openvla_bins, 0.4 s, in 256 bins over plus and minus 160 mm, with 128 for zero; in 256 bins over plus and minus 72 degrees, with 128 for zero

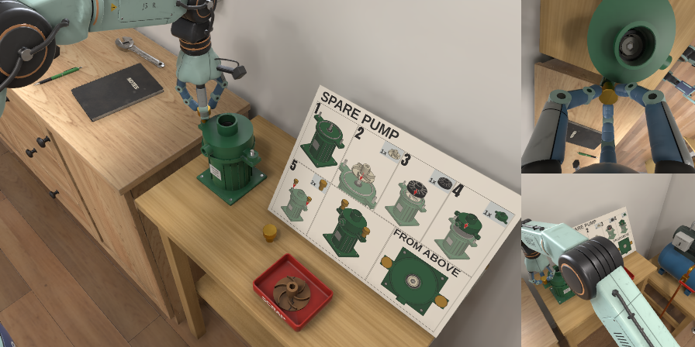R -122 -143 1018, 1 67 74, -79 46 -40, 24, tips 0 -19 145, 18 10 146, -18 10 146. Camera 1625, -2 -66 -75

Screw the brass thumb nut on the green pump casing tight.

128 128 128 129 158 162 15 128 131 127 126 127 125 130 127 125
